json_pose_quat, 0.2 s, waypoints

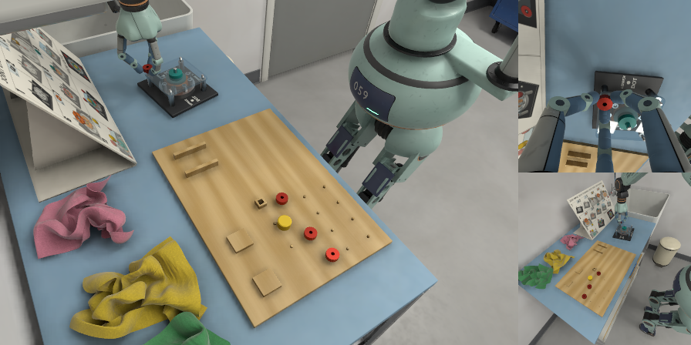R 535 -289 67, 0 0 -100, -97 25 0, 19, tips 0 -17 146, 15 9 146, -15 9 146. Base. Camera 740 479 606, -38 -52 -77, -85 53 6
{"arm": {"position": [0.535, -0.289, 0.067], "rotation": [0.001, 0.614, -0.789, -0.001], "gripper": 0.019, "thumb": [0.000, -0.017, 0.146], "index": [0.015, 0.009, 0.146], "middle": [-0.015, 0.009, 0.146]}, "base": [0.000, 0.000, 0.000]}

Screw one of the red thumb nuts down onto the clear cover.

{"arm": {"rotation": [0.001, 0.671, -0.742, -0.001], "gripper": 0.023, "thumb": [0.000, -0.021, 0.146], "index": [0.018, 0.010, 0.146], "middle": [-0.017, 0.010, 0.146]}}
